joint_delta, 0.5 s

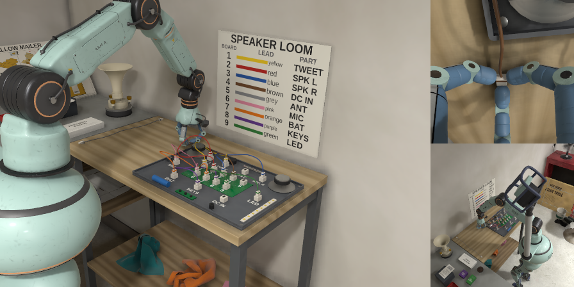R joints -9 53 81 6 39 -141, 573 111 3, 1 8 -100, -81 58 4, 13, tips 0 -16 133, 12 7 133, -12 7 132. Torso joints 306. Base. Camera -412 -900 603, 69 61 -39, 67 -74 2

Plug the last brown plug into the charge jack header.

R500503499498499501487t500512493i485491489m512493491 B500500500
